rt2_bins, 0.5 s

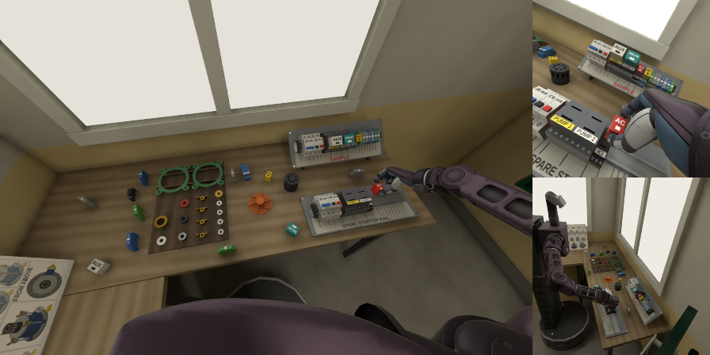R 477 -338 126, -9 33 -94, 97 26 0, 14, tips 13 19 104, 13 54 105, 6 38 53, -9 35 47, -18 36 43. Base. Camera 121 2 664, 56 5 -83, 8 -100 0

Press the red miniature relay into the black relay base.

0 128 127 105 128 128 128 255 128 128 128 128 128 128 128 128 128 128 128 128 128 128 128 128 128 128
